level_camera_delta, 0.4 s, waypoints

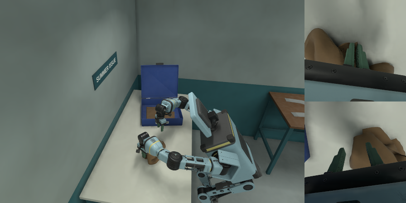R 77 1147 1318, 1 100 0, 48 -1 -88, 50. L -62 1275 1115, -1 100 0, -72 0 69, 6. Base. Camera 1292, 0 55 84, 100 -1 0

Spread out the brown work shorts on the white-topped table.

R500500500 L491487489500496500496 B500500500
